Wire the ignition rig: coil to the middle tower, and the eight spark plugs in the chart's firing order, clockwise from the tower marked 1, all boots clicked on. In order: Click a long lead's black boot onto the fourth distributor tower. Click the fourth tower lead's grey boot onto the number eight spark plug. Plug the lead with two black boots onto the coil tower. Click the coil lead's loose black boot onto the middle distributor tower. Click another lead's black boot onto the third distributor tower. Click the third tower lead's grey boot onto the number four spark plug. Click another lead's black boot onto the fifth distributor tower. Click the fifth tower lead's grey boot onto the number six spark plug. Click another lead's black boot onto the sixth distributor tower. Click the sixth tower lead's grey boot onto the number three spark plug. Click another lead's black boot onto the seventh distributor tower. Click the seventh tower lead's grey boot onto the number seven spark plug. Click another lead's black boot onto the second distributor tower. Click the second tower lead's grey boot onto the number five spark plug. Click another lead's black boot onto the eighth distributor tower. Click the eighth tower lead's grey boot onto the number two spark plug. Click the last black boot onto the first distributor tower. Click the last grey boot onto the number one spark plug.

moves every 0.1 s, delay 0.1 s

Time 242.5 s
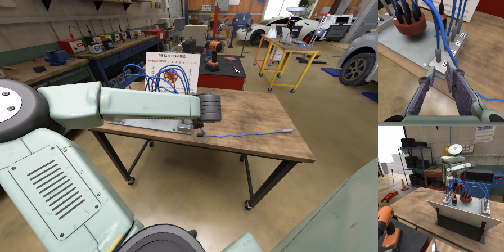C541 R502590367474570566592498538025e431530292 E471541

R539512499490467495500e562516557
R539509499490467494500e560511542
R537506500492469493500e554506529
R529504501494475493500e538502516
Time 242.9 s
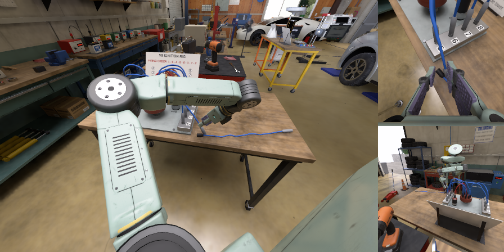C541 R519594367454581537562500578025e458538318 E471541

R519501501496483494500
R511500501498490496500
hold
hold
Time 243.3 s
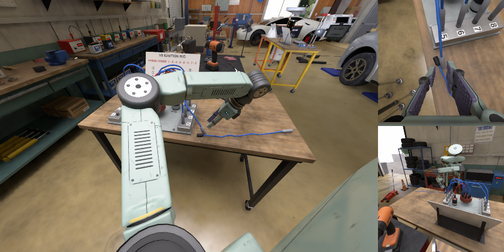C541 R527595367453586521542501591025e470539324 E471541

hold
R500500500
R499502500502500501500
R496507502507500504500
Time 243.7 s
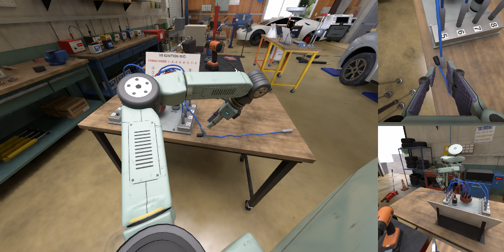C541 R527595367453586522542500591025e470539324 E471541

R492514504511501507500
R489521506515501510500
R487524507515500510500
R488521507509500506500
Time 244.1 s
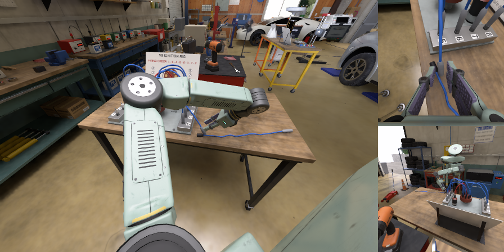C541 R523602369443574537543489589025e471539324 E471541

R491515506504500502500
R494509503
R497505501
hold
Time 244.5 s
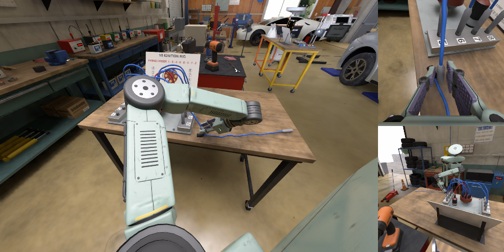C541 R519608371441569541544485589025e471541325 E471541

hold
hold
R500500500500500500475
hold
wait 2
